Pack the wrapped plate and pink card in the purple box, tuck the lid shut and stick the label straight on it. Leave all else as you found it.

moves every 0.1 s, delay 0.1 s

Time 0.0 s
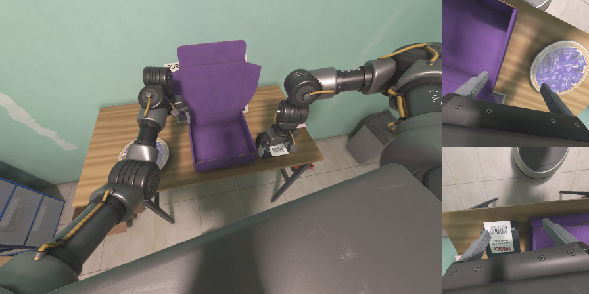C556 R556643344500600500406500467110e612552340 L453631368500600500406500467110e446601295

hold
L499500500
L496499503502501502500
L490497507506502505500
L483494511510503508500
L478492514514504511500
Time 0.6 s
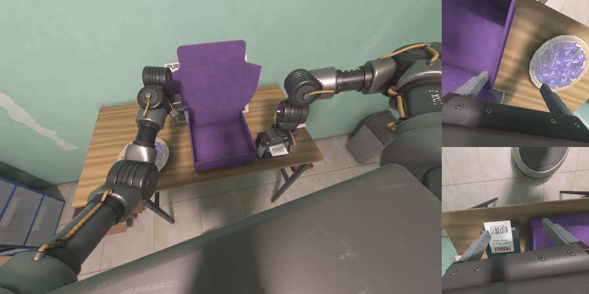C556 R556643344500600500406500467110e612552340 L451630370496600505405498469110e444602294

L475490517517507514500
L476488518519510516500
L479487516521513518500
L484487514522517520500
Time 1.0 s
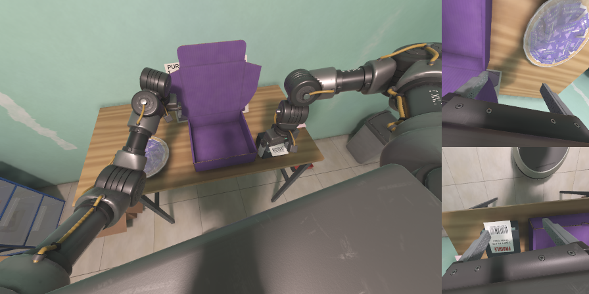C556 R556643344500600500406500467110e612552340 L442626376480595526404487476110e435605292

L488489509522522522500
L490493504521525523500
L488499498518526522500e439503475
L484504493514526520500e438498473
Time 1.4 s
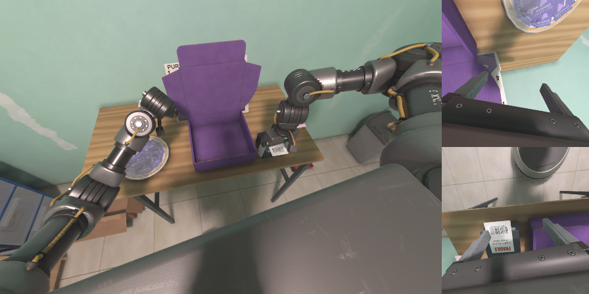C556 R556643344500600500406500467110e612552340 L436622380467570563409459498110e416609285

L478508488511525517500e437492471
L474512484507523514500e438486469
L472516479503521512500e443483468
L473519473500519510500e448481467
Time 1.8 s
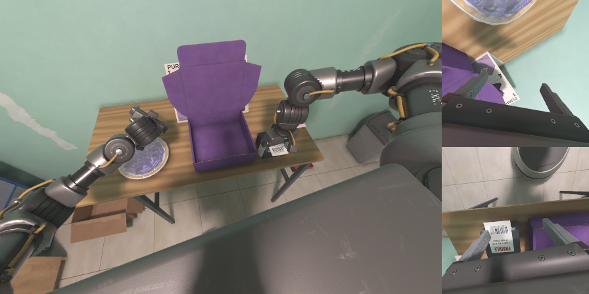C556 R556643344500600500406500467110e612552340 L428626374477553581424438519110e391606274

L474521468498518508500e453479467
L476523466495516506500e459479468
L478523465494513504500e465480470
L481520466493511502500e472482473
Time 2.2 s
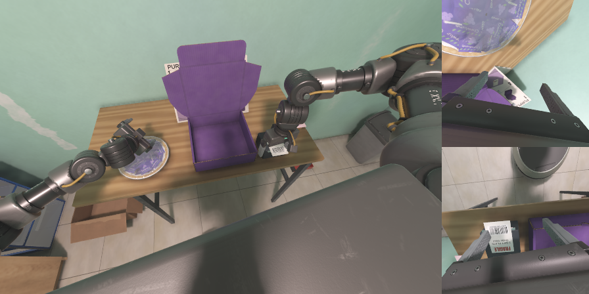C556 R556643344500600500406500467110e612552340 L418635362491555583439431539110e372597261

L485517470493509501500e478484477
L488513476494506501500e484487483
L492509483496504501500e490491489
L496505491e495495495
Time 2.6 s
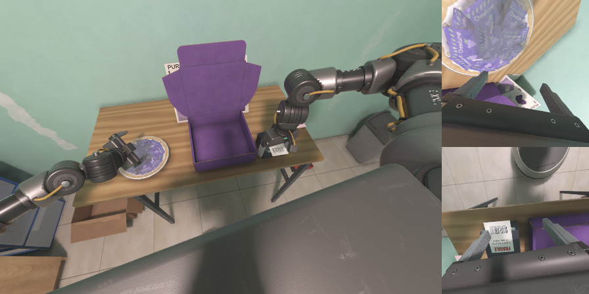C556 R556643344500600500406500467110e612552340 L412641350499561579445434551110e363591252

Le498498498
hold
hold
hold
hold
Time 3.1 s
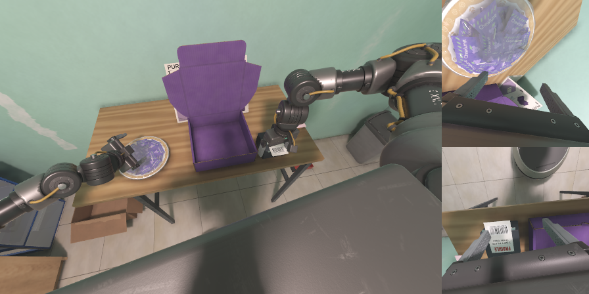C556 R556643344500600500406500467110e612552340 L412642349500562578445434552110e361590250

B508500505
B523500515
B538501526
R496502506 L496505506 B547501533
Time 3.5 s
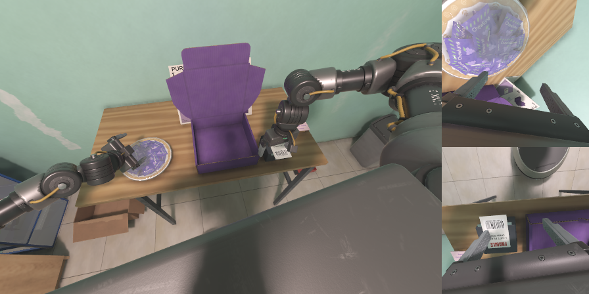C556 R555642345499600501406500467110e612553340 L411641350499561579446434551110e361590252

B550502534
R498500501 B546501531
L500497496 B535501523
B519500512
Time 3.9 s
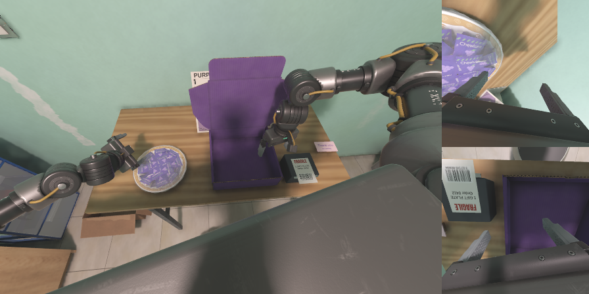C556 R556643343500600499406500467110e612552338 L412643348500562578445435552110e362590248

R504498495 L503496495
hold
hold
hold
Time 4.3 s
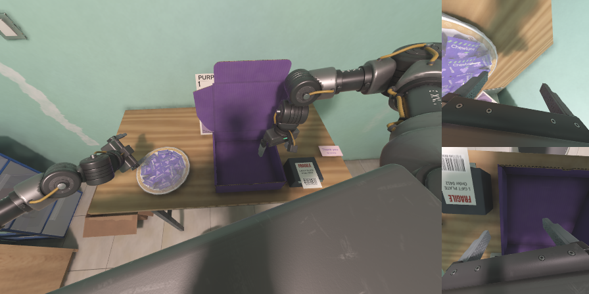C556 R556643344500600500406500467110e611552341 L411642349500562579446434552110e360590251

hold
hold
hold
hold
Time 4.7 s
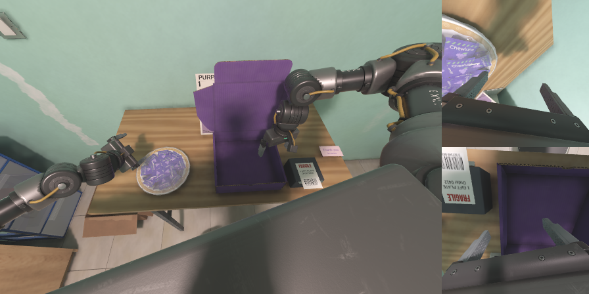C556 R556643344500600500406500467110e612552340 L412642348500562578445434552110e361590249

hold
hold
R497500501500498500500 L499501500499500500500
R484500499500489500500e484494510 L499504497494503502500
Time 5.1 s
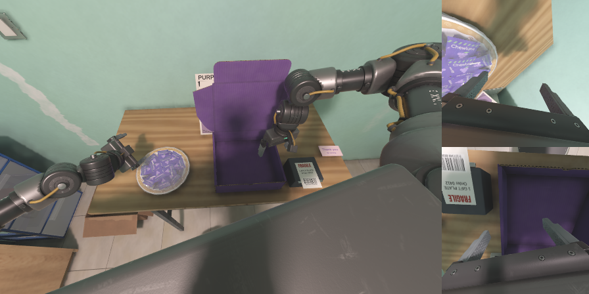C556 R556643344500600500406500467110e612552340 L411642349500562578445434552110e361590250

R469500498500478500500e467491519 L497506493488505505500
R459500498500472500500e455490523 L495508492485506506500
R456501499500471500500e450490522 L494510491483506506500
R453500499500471500500e448491520 L494509491483507506500
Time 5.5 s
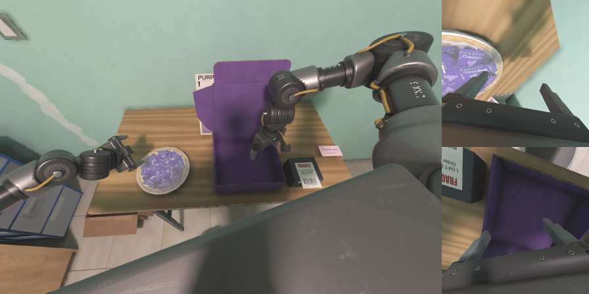C556 R545643344500600500417500445110e600550347 L410644347500571570452439563110e361586255

R452500498500471500500 L495508490483507506500
R449501496500471500500 L496508489483508506500
R446502496500471500500 L496508489483508505500
R442504496500472500500 L496507490483508504500
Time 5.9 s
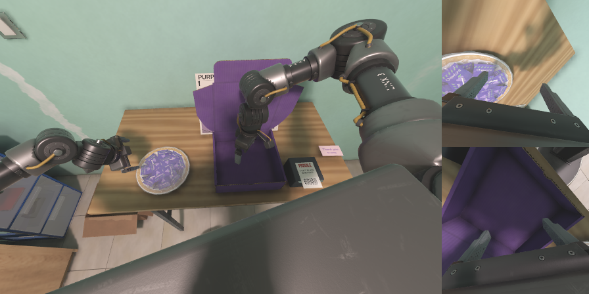C556 R523643343500600500450500413110e579547353 L408648342500587550466453582110e363580264

R439505496500473500500e436502503 L495507490483508504500
R437507495500475500500e436503498 L496507490483508503500e511483523
R438508495500478500500e438505494 L496507490483508503500e511479523
R438510494500482501500e440508490 L496506490484509502500e512478523
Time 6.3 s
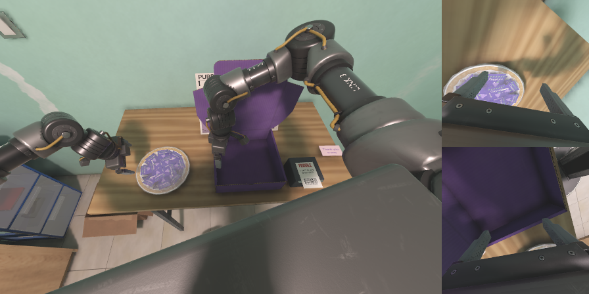C556 R502645341501600500481500402110e554549354 L407650338500595531476470592110e367575272

R439514493500485501500e441511486 L496507489484509502500e513481522
R440518493501489501500e442514482 L496506489484509501500e516482524
R445519493501492500500 L496505490484508501500e516483521
R464513495 L497503494490505501500
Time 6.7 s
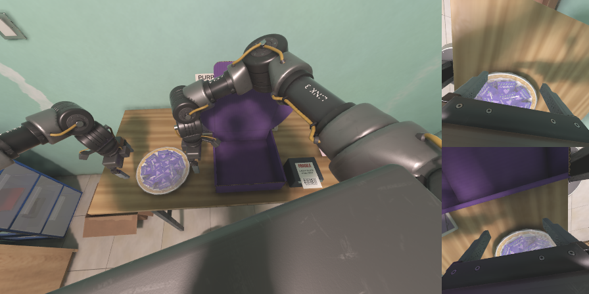C556 R474652338501600500504500400110e530553349 L405654334500600506490494599110e372567281

R486505498500499501500 L499500497496502500500
L501499499
hold
R501500501
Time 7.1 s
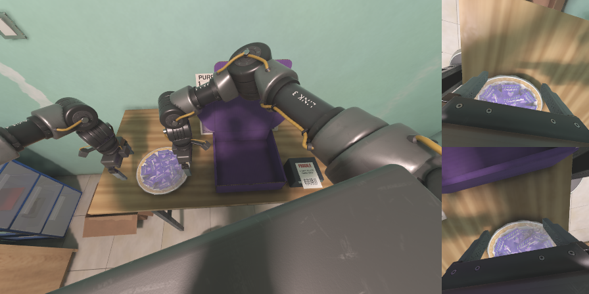C556 R468654337500600500507500400110e521556345 L404654333500600500493500600110e375565285

hold
hold
hold
R500516500 L501517500e505503504
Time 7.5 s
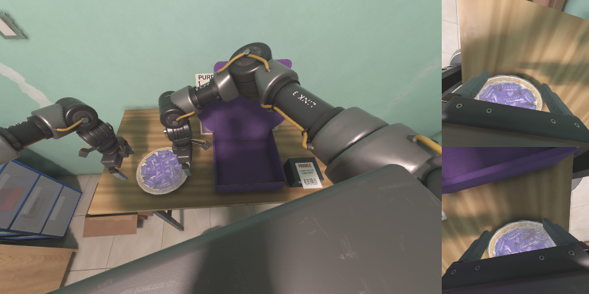C556 R468654337500600500507500400110e521556345 L405655333500600500493500600110e375565285

R500533500 L502533501e510510507
R499542500 L502542501
R498538502 L501538502
R496530501 L503530500
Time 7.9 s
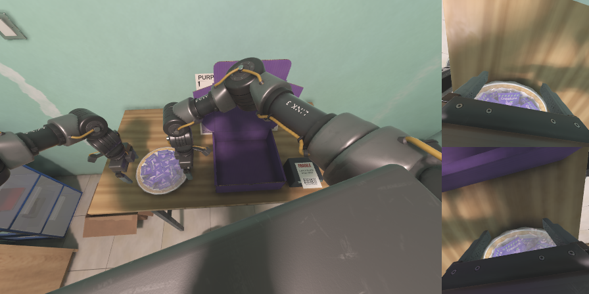C556 R468667337500600500506500400110e519564343 L405667333500600500493500600110e378568286

R495521499 L505520499
R493511498 L508510499
R492504498 L509504500
R492500499 L509500501
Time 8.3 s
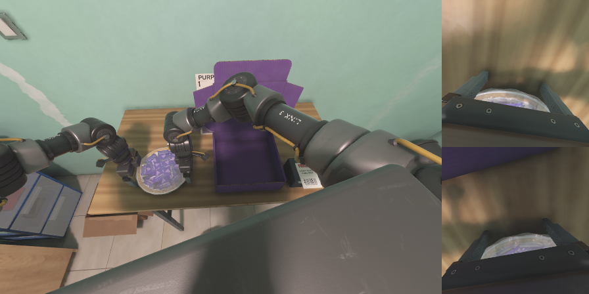C556 R466674337500600500506500400110e517571340 L407674333500600500493500600110e381575287

R492500500 L508500501
L505500501
R494499500 L505500501500501500500
R494495500 L505496500
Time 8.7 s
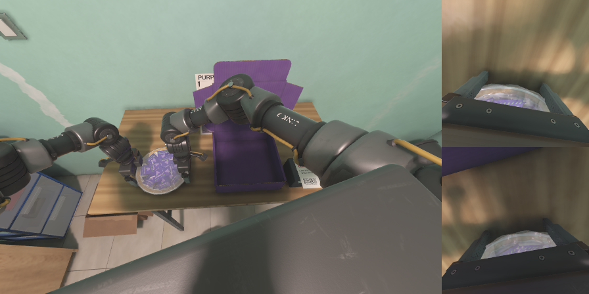C556 R464675337501600500506500400110e514571338 L408674334500600500492500600110e382575288

R494490500 L505490500
R494481500 L505482500
R495475499 L506476500
R495468499e500476506 L507469500
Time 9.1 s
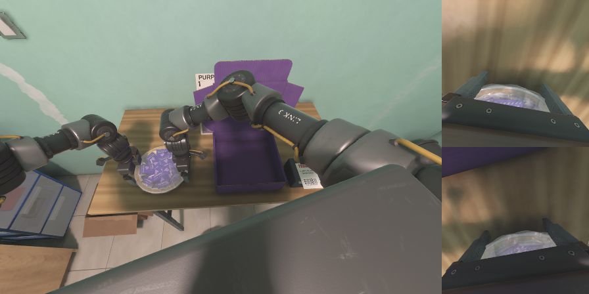C556 R464670337501600500507500400110e515569339 L408670333499600500491500600110e382573287

R495464499 L507465500
R495462499500500501500 L506463500e493474501
R495462499 L506463500e496468505
R495466499 L506466500e497470504
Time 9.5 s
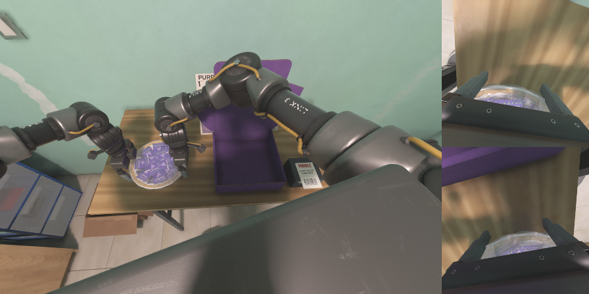C556 R464658337501600500507500400110e516560342 L408657333499600500492500600110e378565287

R495470499 L507471500e499474504
R495477499 L507478500e500480503
R495483499 L506484500e501482503
R495490499 L506491500
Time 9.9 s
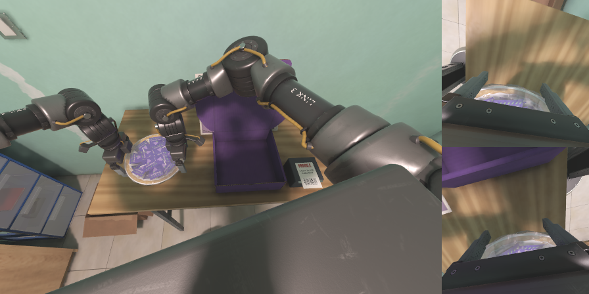C556 R464648337501600500507500400110e517552343 L408647333499600500491500600110e377555288

R495494499
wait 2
L506497500
hold
B500500498
B500500495
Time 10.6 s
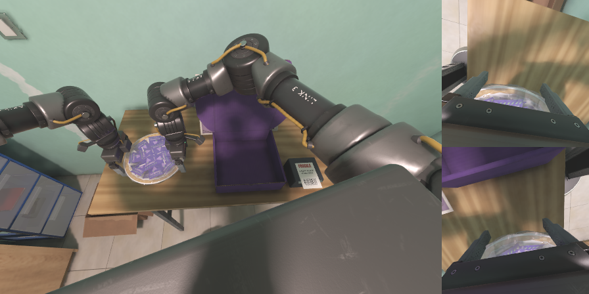C556 R464647337501600500507500400110e518551344 L408647333499600500492500600110e377553289

B500500492
B500500489
B500500487
B500500486
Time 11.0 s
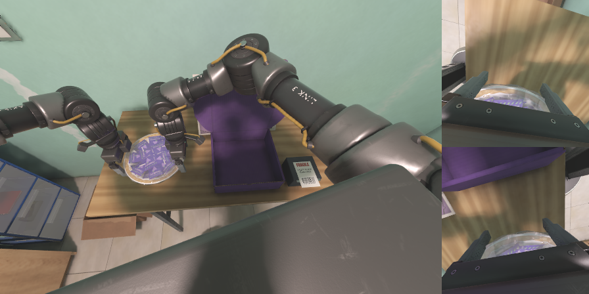C556 R464647337501600500507500400110e518551344 L408647333499600500492500600110e377553289

B500500485
B500500484
B500500484
B500500483
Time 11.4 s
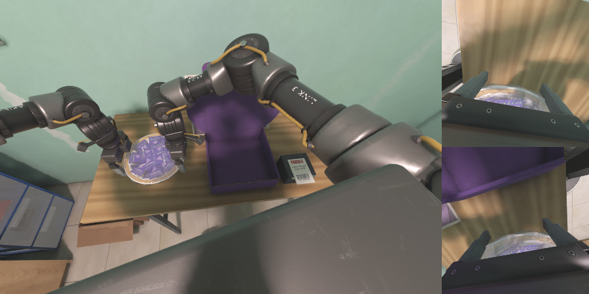C556 R464647337501600500507500400110e518551344 L408647333499600500492500600110e377553289

B500500483
B500500484
B500500486
B500500487
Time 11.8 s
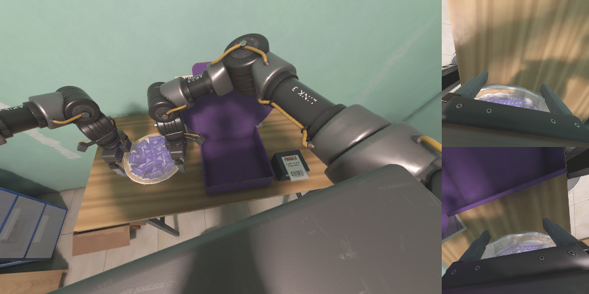C556 R464647337501600500507500400110e519551343 L408647333499600500492500600110e377553289

L506498500 B500500488
B500500491
B500500494
B500500496
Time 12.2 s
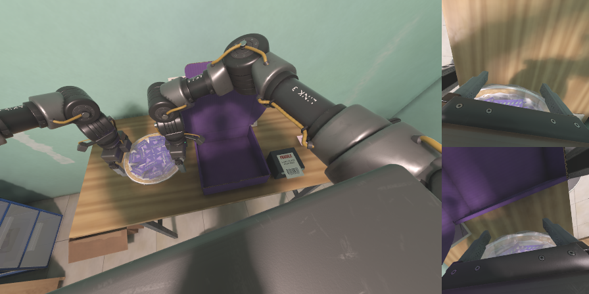C556 R464647337501600500507500400110e518551344 L408647333499600500492500600110e377553289

hold
B500500498
B500500496
B500500494
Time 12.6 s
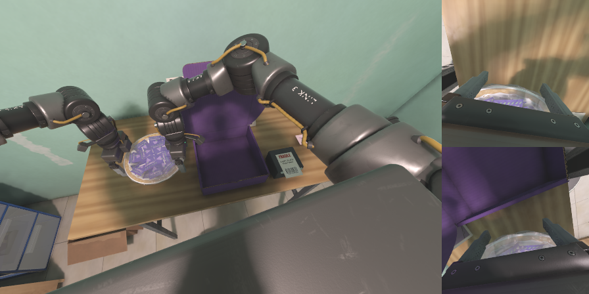C556 R464647337501600500507500400110e518551344 L408647333499600500492500600110e377553289

B500500491
B500500489
B500500487
B500500486
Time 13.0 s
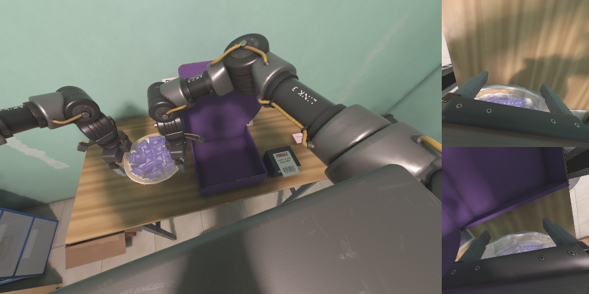C556 R464647337501600500507500400110e518551344 L408647333499600500492500600110e377553289

B500500484
B500500483
B500500483
B500500484
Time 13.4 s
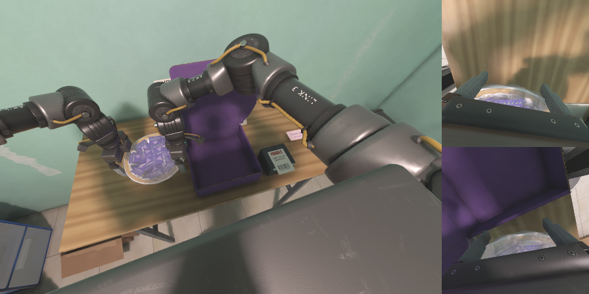C556 R464647337501600500507500400110e518551344 L408647333499600500492500600110e377553289

B500500484
B500500484
B500500486
B500500489
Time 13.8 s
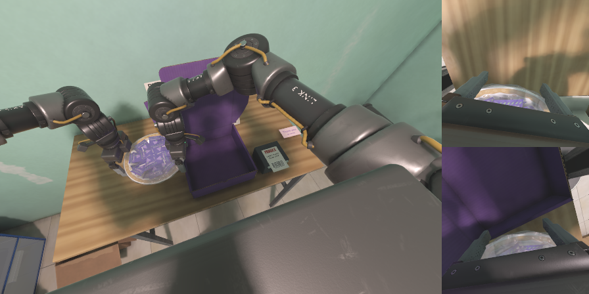C556 R464647337501600500507500400110e518551344 L408647333499600500492500600110e377553289

B500500490
B499500492
B499500495
hold
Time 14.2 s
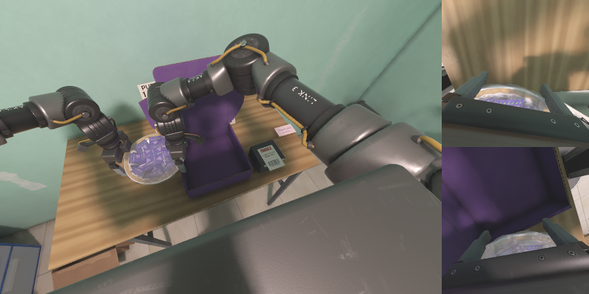C556 R464647337501600500507500400110e518551343 L408647333499600500492500600110e377553288

B501500497
B500500494
B500500490
B500500488
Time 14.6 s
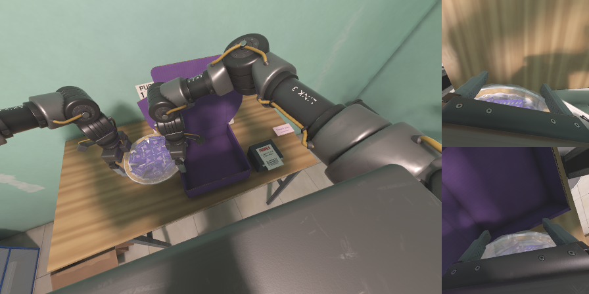C556 R464647337501600500507500400110e518551344 L409647333499600500492500600110e377553289

B500500490
B500500495
hold
hold
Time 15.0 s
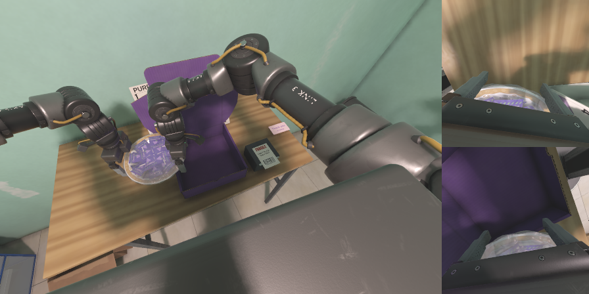C556 R464647337501600500507500400110e517551343 L408646333499600500492500600110e377553288

hold
hold
hold
R501497502500496501500 L513498501500498499500
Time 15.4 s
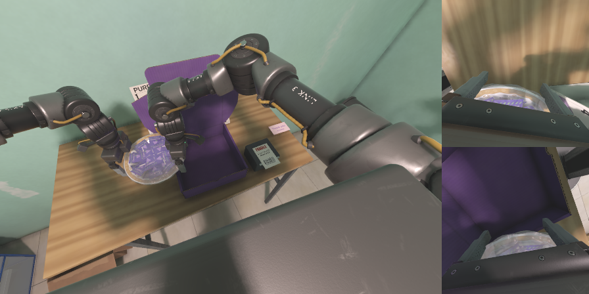C556 R464647337501600500507500400110e518551344 L409647333499600500492500600110e377553289

R508497505500493501500 L520498502500495499500
R517498508 L530498503500496499500
R524498510500496501500 L538498506500498499500
R533499515500495501500 L548499507500496499500e528494520
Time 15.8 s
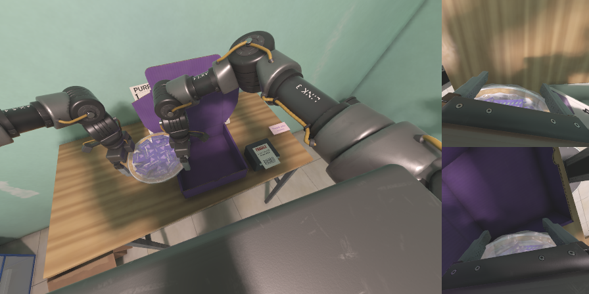C556 R469647340502600500511500401110e523551346 L414647333499600500487500599110e380553291

R539499519500492502500 L555500506501494499500e534495524
R542501520500491502500 L559500506501492499500
R542502519499491501500 L559502506501492499500
R541504519499491501500e539496509 L558504507501492499500
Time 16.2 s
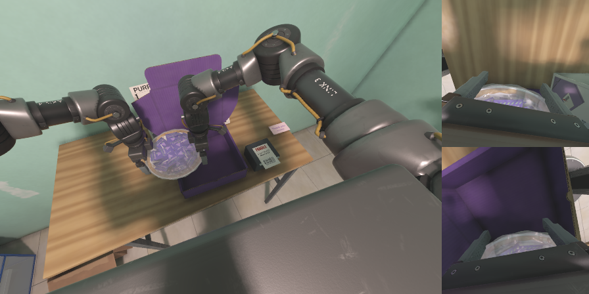C556 R485647347501600501520501402110e538549351 L430648335499600499478501597110e391553299

R539506518499491501500 L555506507501493499500
R534506516499491501500 L550506506501493499500
R528506512499491501500 L544506505502493499500
R520504508 L534504505
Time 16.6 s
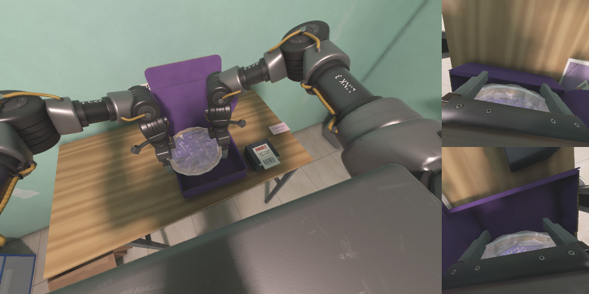C556 R501650355501600501531501405110e554549354 L448651337499600498468501595110e406558305

R513503504 L525502504
R504501501 L515500503501500498500
L509499501
hold
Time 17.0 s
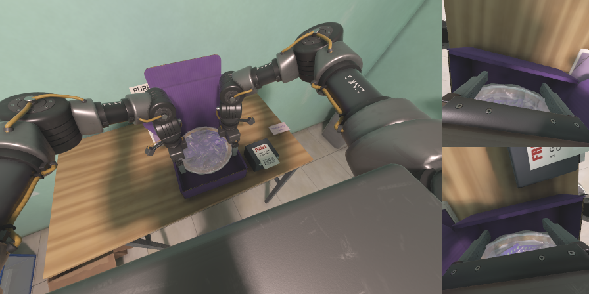C556 R510653359501600501536500407110e560550354 L458653339499600499462500593110e413561307

R495497497500499501500
hold
hold
hold
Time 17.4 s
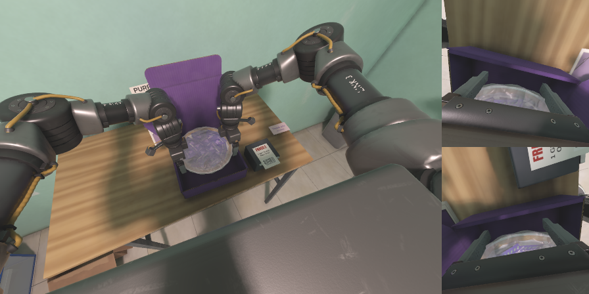C556 R511653359501600501536500407110e561550354 L459653339500600499462500593110e413561307

hold
R493511500 L503510505
R493524502 L503523507
R494534501e489523498 L503533506
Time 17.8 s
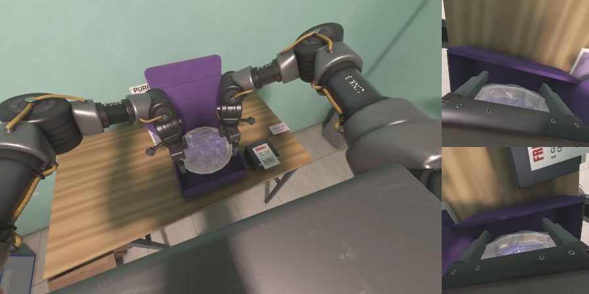C556 R511653359501600501536500407110e560551354 L459653339500600499462500593110e414562307

R494535500500499501500e489524497 L504535504501501499500
R495531498e490521497 L505531502
R495524497 L505525501
R495517497500499501500 L505517501
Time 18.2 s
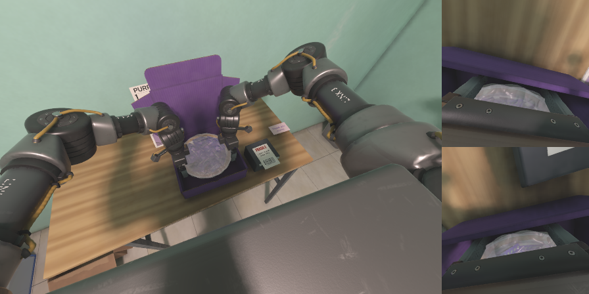C556 R510669360501600500536500407110e557561353 L458669340500600499463500593110e417571306

R495512497 L505512501
R495506497 L505506501
hold
hold
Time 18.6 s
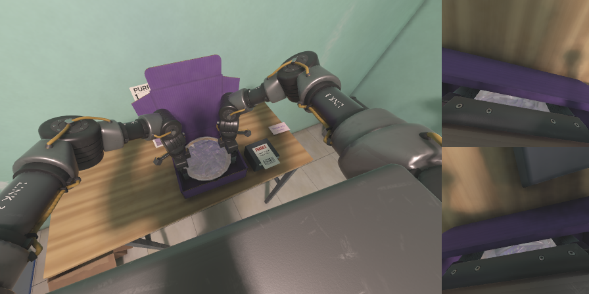C556 R510674361501600500536500407110e555565353 L458674341500600500463500593110e419575306

R499498498 L502501499
R503493499 L499500498
R504480500 L497494496
R504465501500500500475 L495486496e491488502
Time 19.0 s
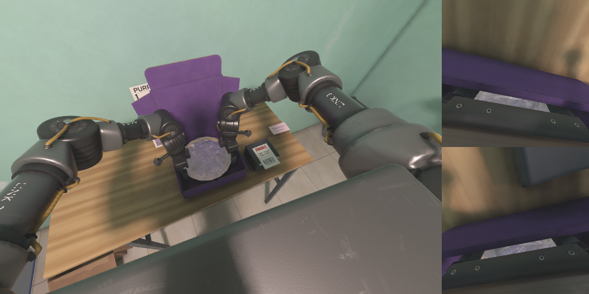C556 R511673360500600500536500407110e557564353 L458674340501600500463500593110e418575305

R503449501500500500500 L496477498
R506442503e515458504 L498471499
R522452512e526461502 L500463499
R539468523 L499458498
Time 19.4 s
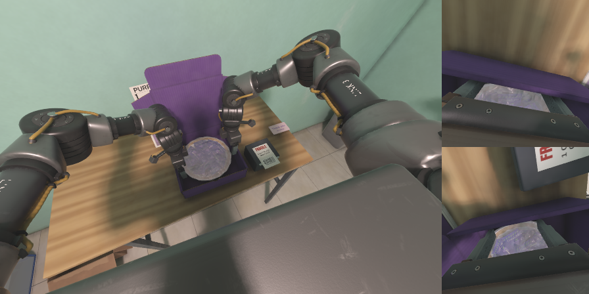C556 R512655362500600500536500407085e562551355 L457666340500600500463500593110e414569306

R553484529 L494460493501500497500
R558494531 L489465487502500494500
R559502529 L481474478503500489500
R557506528e537499492 L475482471504500486500
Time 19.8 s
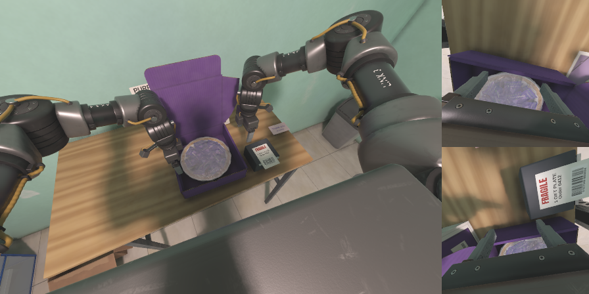C556 R531647372500600500536500407085e578544353 L454651337504600502463499593110e404559304

R557510527e533504492 L472486468506500484500
R556512528 L472486468506500484500
R558514528e525516492 L473485468506500484500
R558515529e520515493 L474485468505500484500e444503439
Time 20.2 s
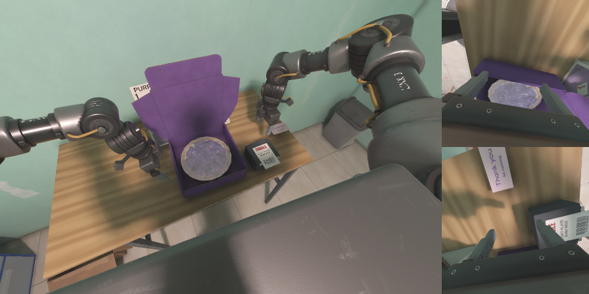C556 R554650384500600500537500407085e592545350 L445643325524597510463499593110e378559289

R558514529e514517494 L474485468505501484500e450503435
R553511528e507516496 L475486470505501485500e458502436
R534506518 L483492480504500490500
L493496492
